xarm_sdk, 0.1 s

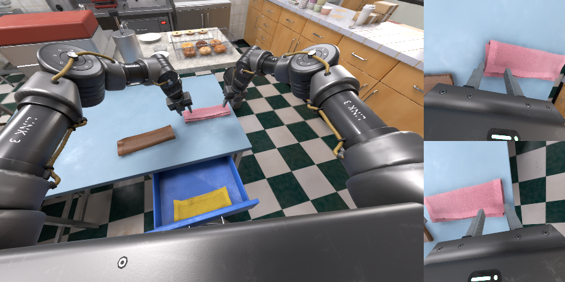R 735 -162 902, 21 22 -95, 20 -96 -18, 44. L 699 76 902, 27 -15 -95, 10 -98 19, 44. Base. Head -6 54. Camera 123 -8 1423, 58 -6 -81, -10 -100 0
right.set_servo_cartesian([735.2, -161.6, 901.8, -169.2, -14.3, 8.9])
right.set_gripper_position(337)
left.set_servo_cartesian([699.1, 75.6, 902.0, 169.0, -14.2, 8.8])
left.set_gripper_position(343)
base.move(0.0, 0.0, 0.0)
head.move(-5.7, 54.3)

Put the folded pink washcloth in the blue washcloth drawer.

right.set_servo_cartesian([745.7, -161.7, 896.2, -169.4, -15.1, 8.9])
left.set_servo_cartesian([708.5, 75.2, 895.7, 168.9, -14.9, 8.8])
base.move(-0.1, 0.0, 0.0)
